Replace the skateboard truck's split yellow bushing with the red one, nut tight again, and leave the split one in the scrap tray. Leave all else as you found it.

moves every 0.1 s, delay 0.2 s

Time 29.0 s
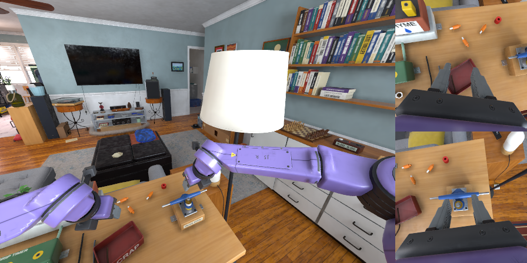C524 R495604358474586543586500551045e589547292 L432608330494586550599501511045e378564244 E494523

E532562
E546590
E553603
L503499499 E548593
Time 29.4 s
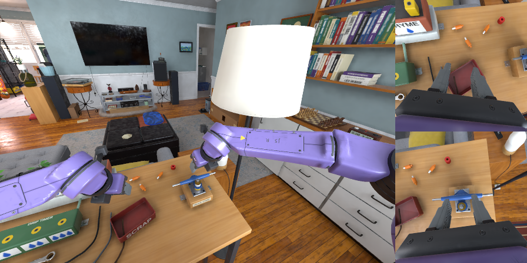C532 R506600357478587545590500544045e597544284 L441605334498587550600500504045e382561252 E498531

E533565
hold
hold
hold
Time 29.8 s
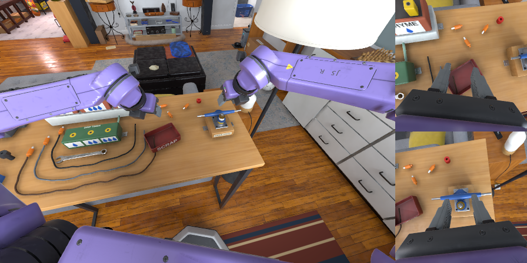C554 R530593357486587548596501527045e605536269 L461597347507587550599500485045e388553277 E509552

hold
hold
hold
R502504498495512505497
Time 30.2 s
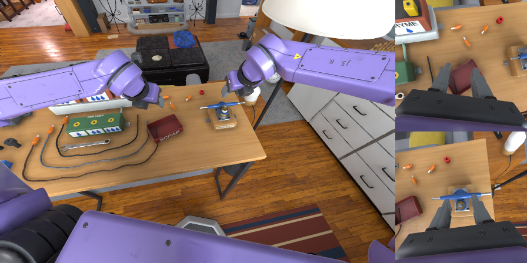C555 R532592357487586548597501526045e605536268 L463597348508586550599500484045e388553279 E510554

R502506497490525511500
R502509496484540516500
R501510496481549518495
R501511496480555518500
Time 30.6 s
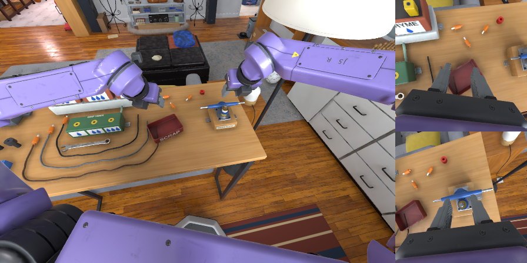C555 R531593357488589545599509509042e605536269 L463597348508587550599500484045e389553279 E510554

R501511496480558517497
R501511495481560514500
R501511494482560512500
R502511494483561509500
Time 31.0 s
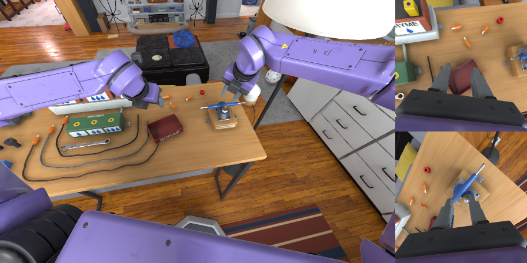C555 R531596356492595529581523446034e599537273 L463597348508587549599500484045e389553279 E510554

R502511494483561506495
R502511494484560504500
R502511495485556501500
R502512495489546500500
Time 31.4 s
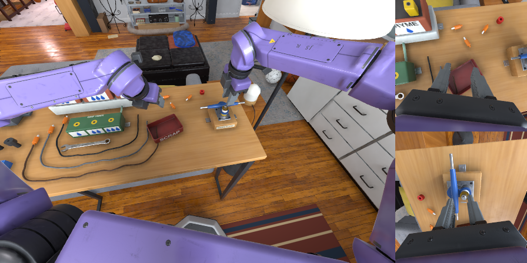C555 R531600355497599513523513404029e592538277 L463597348508586550599500484045e389553279 E510554

R503515496492533499500
R503520496496519499500
R503522497
R504518497
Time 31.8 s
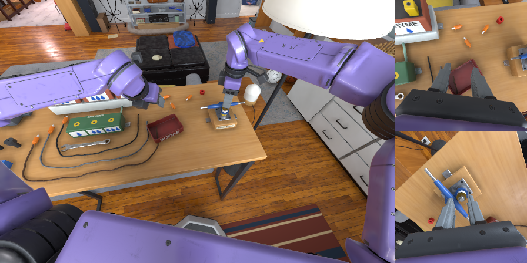C555 R530603355500600501473501404029e586540281 L463597348508587549599500484045e389553279 E510554

R504511497
hold
hold
hold
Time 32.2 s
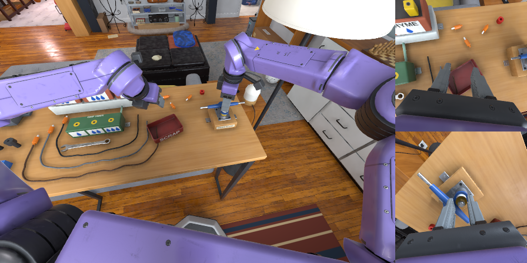C555 R530608354500600500468500405029e585542282 L463597348508587549599500484045e389553279 E510554

R504502497500500500471
hold
hold
hold
R503502498500497500500
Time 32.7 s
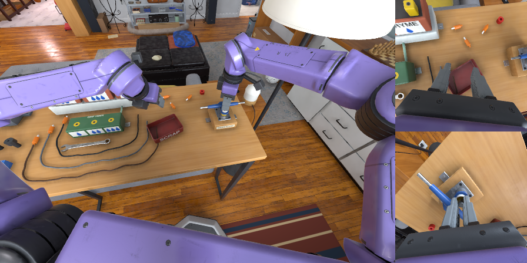C555 R530608354500600500469500405013e585542282 L463597348508587549599500484045e389553279 E510554

R504502498500478500500
R504502498500457500500
R504502498500441500500
R504502497500437500500
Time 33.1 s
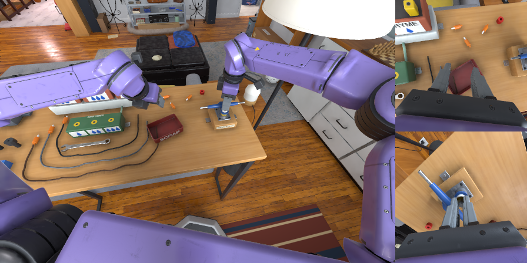C555 R530608355500600500481500402013e585542282 L463597348508586550599500484045e389553279 E510554

R504502497500447500500
R504502497500461500500
R504502497500472500500
R504502497500476500500
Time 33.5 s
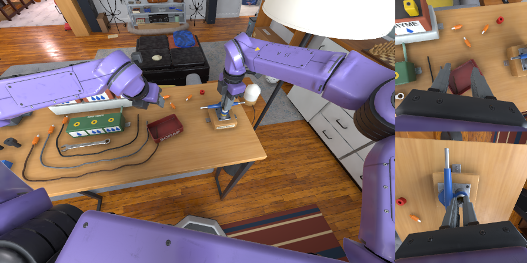C555 R530608354500600499545499411013e586543283 L463597348508587549599500484045e389553279 E510554

R504502497500477500500
R504502497500475500500
R504502497500463500500e469507510
R504502497500449500500
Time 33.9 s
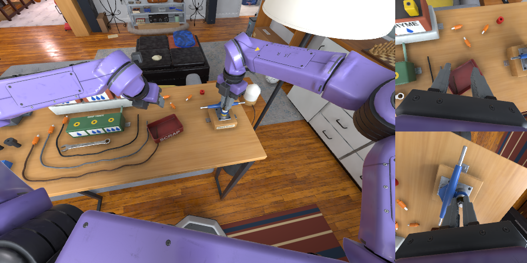C555 R530608355500600500569499428013e586543283 L463597348508587549599500484045e389553279 E510554

R504502497500439500500
R504502497500437500500
R504502497500448500500
R504502497500461500500
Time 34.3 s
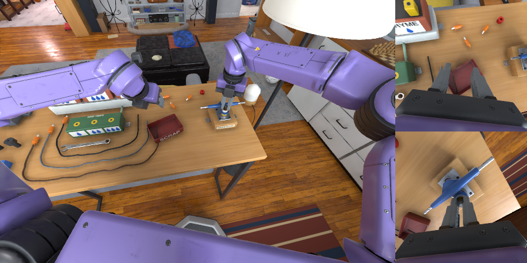C555 R530608355500600500597500477013e586543282 L463597348508587549599500484045e389553279 E510554

R504502497500471500500
R504502497500476500500
R504502497500478500500
R504502497500478500500
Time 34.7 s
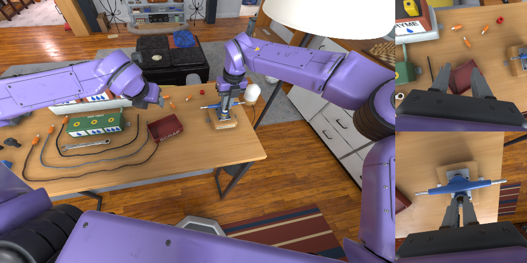C555 R530608355500600500597500524013e586543283 L463597348508587549599500484045e389553279 E510554

R504502497500478500500
R504502497500478500500
R504502497500478500500
R504502497500478500500
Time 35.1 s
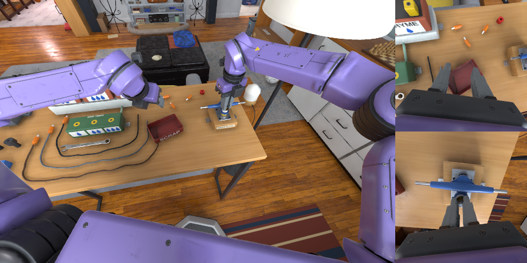C555 R530608355500600499588500548013e586544283 L463597348508587549599500484045e389553279 E510554

R504502497500478500500
R504502497500475500500
R504502497500463500500
R504502497500449500500
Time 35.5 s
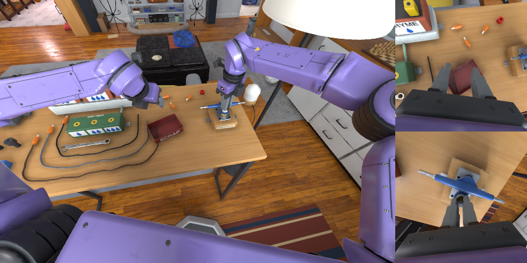C555 R530608355500600499572500569013e586544283 L463597348508587549599500484045e389553279 E510554

R505502497500439500500
R505502497500434500500
R505502497500433500500
R505502497500432500500
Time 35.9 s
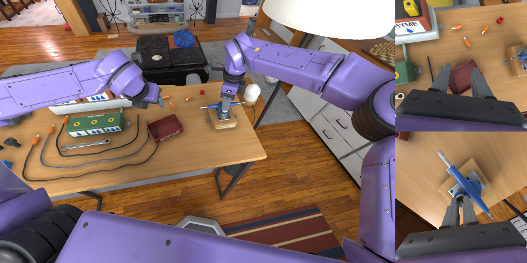C555 R530608354500600499522500597013e586544283 L463597348508587549599500484045e389553279 E510554

R505502497500432500500
R505502498500432500500
R504502498500433500500
R504502498500436500500
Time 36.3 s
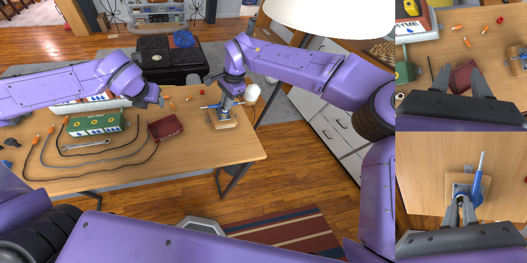C555 R530608354501600500446501584013e587545283 L463597348508587549599500484045e389553279 E510554

R504502498500454500500
hold
hold
R504502498500498500500
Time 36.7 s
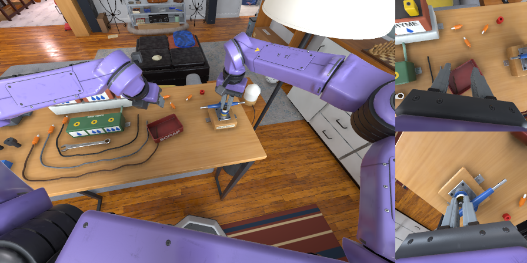C555 R530608355500600500406501534013e587545283 L463597348508586550599500484045e389553279 E510554

hold
hold
hold
R504502498500501500515
hold
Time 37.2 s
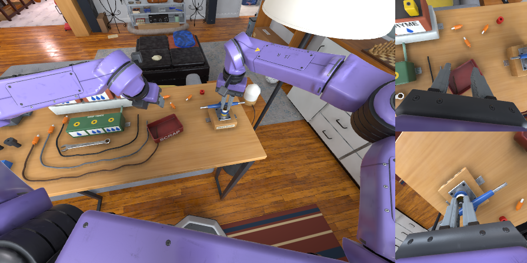C555 R530608355500600500404501530013e587545283 L463597348508586550599500484045e389553279 E510554

hold
hold
R503501497500512500500
R503501497500533500500
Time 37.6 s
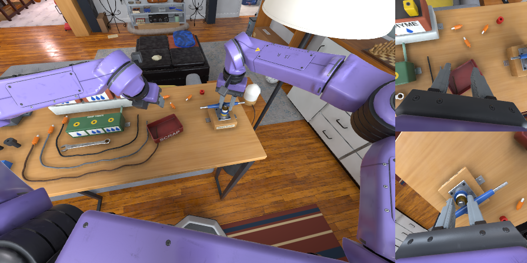C555 R530608355500600500405500530028e587545283 L463597348508587549599500484045e389553279 E510554

R504502497500553499500e468504509
R504502497500565499500
R503502497500569499500
R503502497500570500500
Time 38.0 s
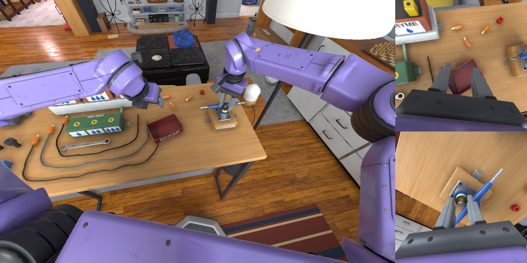C555 R530608355500600500423501564028e587545283 L463597348508587550599500484045e389553279 E510554

R503502497500569500500
R504502497500569500500
R504502497500569499500
R504502497500570499500
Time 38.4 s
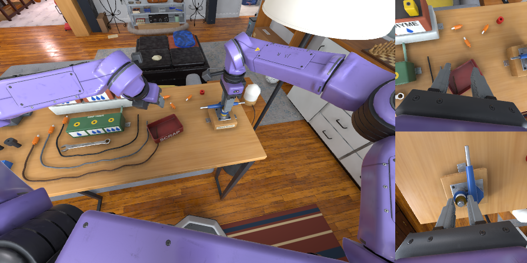C555 R530608355500600499493501600028e586544283 L463597348508587549599500484045e389553279 E510554

R503502497500570499500
R503502497501570499500
R503502497501570499500
R504501497500570500500
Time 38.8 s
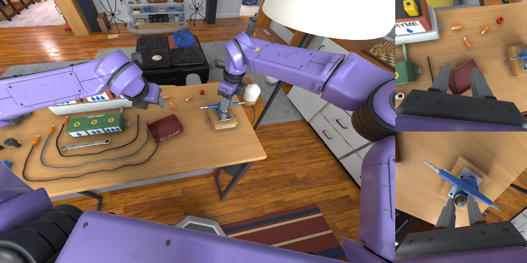C555 R530608355500600499567500574028e586544283 L463597348508587549599500484045e389553279 E510554

R504501497500569500500
R504501497500569500500e468505509
R503502497500569499500
R503502497500570499500
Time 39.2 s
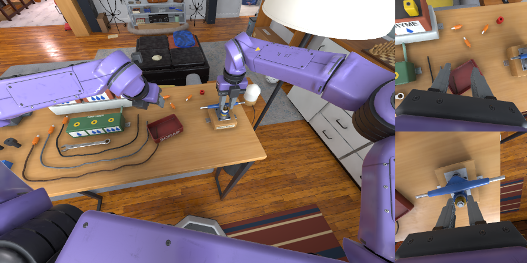C555 R530608355500600499600500503028e586544283 L463597348508587549599500484045e389553279 E510554

R503502497500570499500
R504502497500570499500
R504502497500570499500
R504502496500570499500
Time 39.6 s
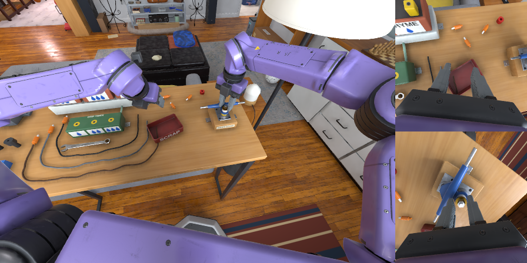C555 R530608355500600500572499430028e585543282 L463597348508587549599500484045e389553279 E510554

R503502496500569500500
R503502496500569500500
R504502497500569500500
R504502497500570499500
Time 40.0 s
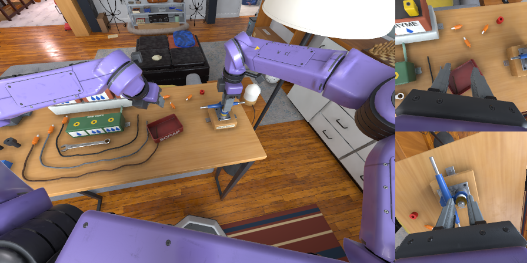C555 R530608355500600500499500400028e585542282 L463597348508587549599500484045e389553279 E510554

R504502497500558499500
R503501497500536499500
hold
R503501497500505500500
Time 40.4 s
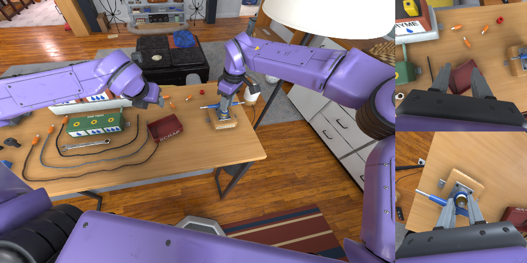C555 R530608354500600500432500427028e585542282 L463597348508587549599500484045e389553279 E510554

hold
hold
R504502497500500500472
hold
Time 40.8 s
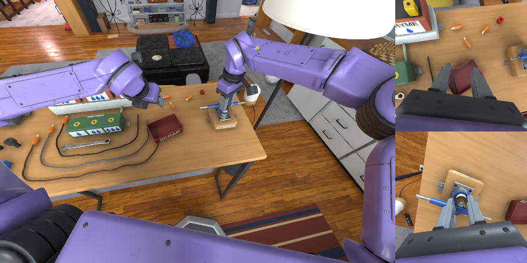C555 R530608354500600500426500433028e585542282 L463597348508587549599500484045e389553279 E510554

hold
hold
R504502497500488499500
R504502497500467500500
R504502497500447500500
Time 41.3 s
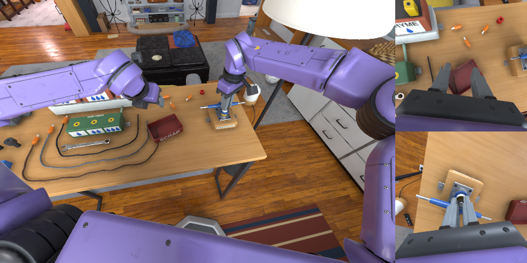C555 R530608354500600500426500432013e585542282 L463597348508587549599500484045e389553279 E510554

R504502497500436500500
R504502497500432500500e471509511
R504502497500431500500
R504502497500431500500
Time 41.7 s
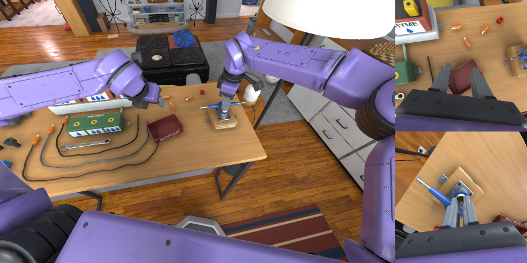C555 R530608354500600499467500406013e585542282 L463597348508587549599500484045e389553279 E510554

R504502497500431500500
R504502497500431500500
R504502497500431500500
R504502496500431500500
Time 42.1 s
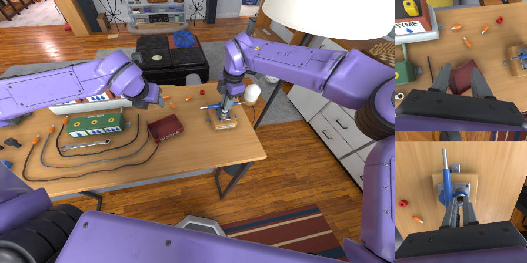C555 R530608354501600500545499411013e585542282 L463597348508587549599500484045e389553279 E510554

R504502496500431500500
R504502496500431500500
R504502496499431500500
R504502496499431500500
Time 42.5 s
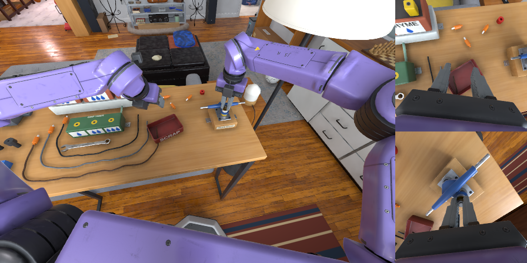C555 R530608354501600500595499470013e586543282 L463597348508587549599500484045e389553279 E510554

R504502496499430500500
R504502496499430500500
R504502496499430500500
R504502496500431500500
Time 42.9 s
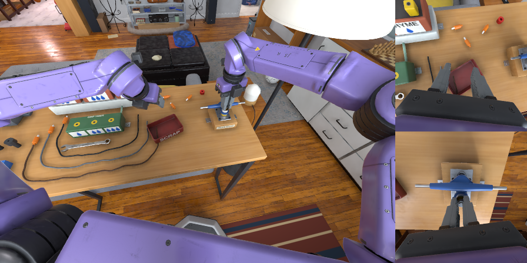C555 R530608354501600500588499548013e586544283 L463597348508587549599500484045e389553279 E510554

R504502496500431500500
R504502496499431500500
R504502497499431500500
R504502497499431500500
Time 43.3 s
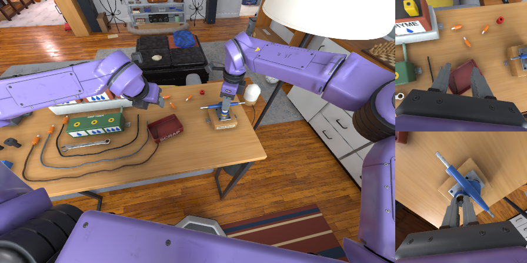C555 R530608354501600500526500597013e587544283 L463597348508587549599500484045e389553279 E510554

R504502497500430500500
R504502497500430500500
R504502497500430500500
R504502497500443500500
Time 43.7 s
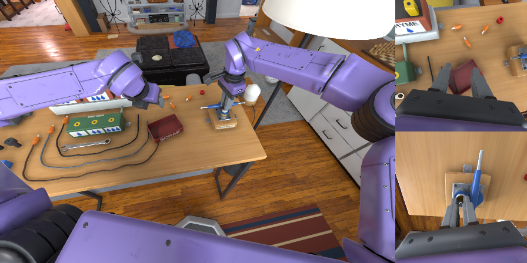C555 R530608355500600500449500586013e587545283 L463597348508586550599500484045e389553279 E510554

R504502497500464500500
hold
hold
hold
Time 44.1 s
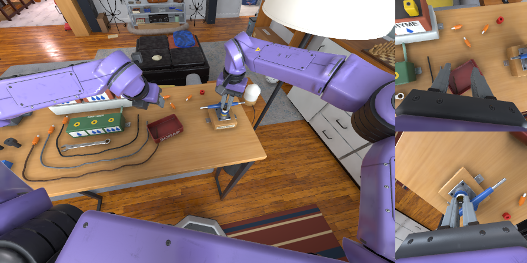C555 R530608354500600500406500535013e587545283 L463597348508587549599500484045e389553279 E510554

hold
R504502497500500500515
hold
hold
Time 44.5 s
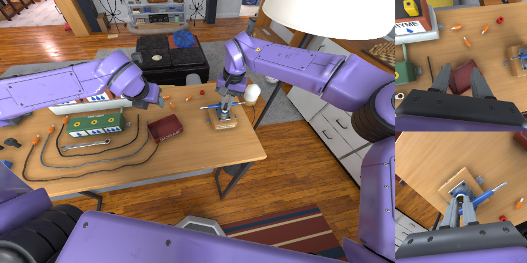C555 R530608354500600500405500530013e587545283 L463597348508587549599500484045e389553279 E510554

hold
R503501497500504500500
R503501497500523499500
R503501497500544499500e467505510
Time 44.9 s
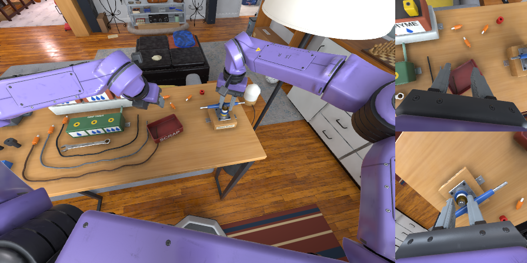C555 R530608354500600500405500530028e587545283 L463597348508587549599500484045e389553279 E510554

R503502497500560499500
R503502497500567500500
R503502497500569500500
R504502497500570500500
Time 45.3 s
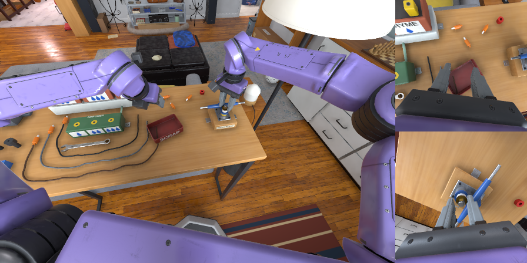C555 R530608354501600500430501572028e587545283 L463597348508587549599500484045e389553279 E510554

R504502497500570500500
R504502497500570500500
R503502497500570499500e468505509
R503502497500570499500
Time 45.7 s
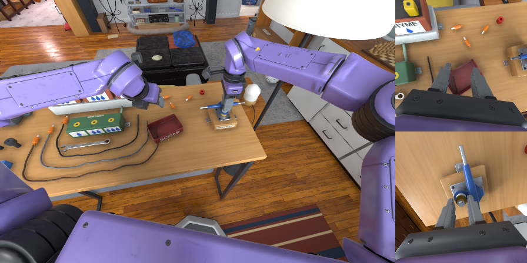C555 R530608354500600499503501600028e587545283 L463597348508587549599500484045e389553279 E510554

R503501497500569499500
R503501497501569499500
R503502497501569499500
R504502497501570499500
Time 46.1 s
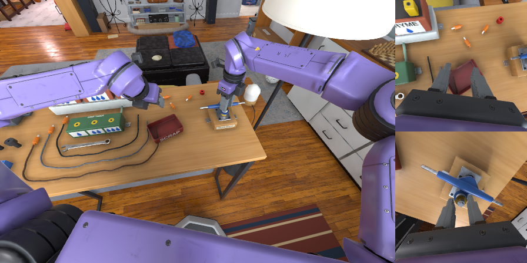C555 R530608354500600499574500567028e586544283 L463597348508587549599500484045e389553279 E510554

R504502497500570500500
R504502497500570500500
R504502497500570500500
R503502497500570499500
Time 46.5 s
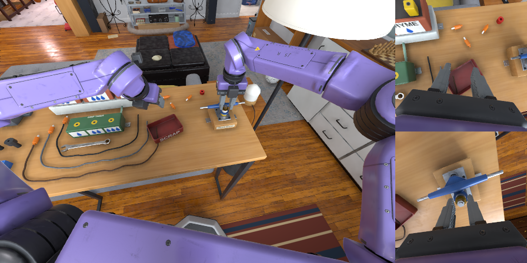C555 R530608354500600500600500493028e586543283 L463597348508587549599500484045e389553279 E510554

R503501497500569499500e467505509
R503501497500569499500
R504502497500569499500
R504502497500570500500
